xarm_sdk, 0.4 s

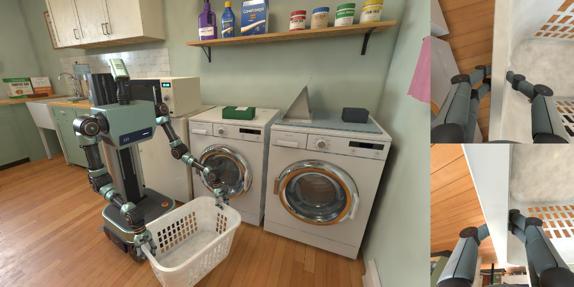R 467 -260 299, 34 -6 -94, 18 98 0, 0, tips 0 -2 143, 12 1 145, -12 4 144. L 567 282 300, 34 -7 -94, -17 -98 1, 7, tips 0 14 144, 12 -15 146, -12 -6 146. Base. Camera 1198 -660 1195, -55 76 -35, 82 58 -3
right.set_servo_cartesian([467.4, -259.5, 298.9, 179.9, 20.0, 169.8])
right.set_gripper_position(0)
right.move_thumb(0.0, -2.2, 142.9)
right.move_index(11.5, 0.9, 144.9)
right.move_middle(-11.5, 4.4, 144.5)
left.set_servo_cartesian([567.1, 282.4, 300.4, 179.3, -20.2, -9.7])
left.set_gripper_position(49)
left.move_thumb(0.0, 13.6, 143.8)
left.move_index(11.5, -15.4, 145.9)
left.move_middle(-11.5, -6.1, 145.8)
base.move(0.0, 0.0, 0.0)

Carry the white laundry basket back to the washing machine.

right.set_servo_cartesian([458.8, -248.1, 287.9, 179.9, 19.9, 169.3])
right.move_thumb(0.0, 11.6, 135.7)
right.move_index(11.5, -12.9, 137.6)
right.move_middle(-11.5, -11.5, 135.6)
left.set_servo_cartesian([562.8, 293.7, 288.2, 179.8, -20.4, -10.4])
left.set_gripper_position(0)
left.move_thumb(0.0, -5.2, 134.5)
left.move_index(11.5, 5.4, 136.1)
left.move_middle(-11.5, 3.9, 141.7)
base.move(-0.1, -0.1, 0.0)
